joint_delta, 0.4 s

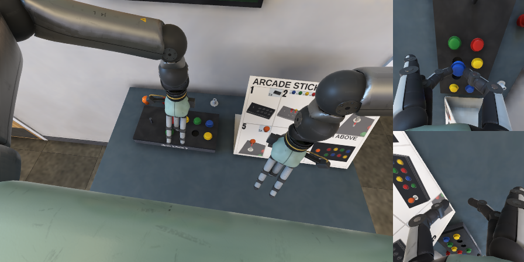R joints 102 47 -115 137 -72 -6 18, 357 -200 924, 0 1 -100, -94 35 0, 37, tips 0 -28 145, 23 98 133, 0 26 146, -23 98 133. L joints 98 27 -112 108 -70 1 -11, 475 118 908, -1 0 -100, 100 -1 -1, 18, tips 0 18 144, 23 -85 142, 0 -18 146, -23 -77 145. Torso joints 766. Base. Head 8 60. Camera 121 8 1475, 49 7 -87, 14 -99 0

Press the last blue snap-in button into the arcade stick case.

R500501500500500500500501t500500500i500503497m500500500r500504496 L476488492486514480498485t500488496i500496497m500520492r500500500 B500500500 E500499
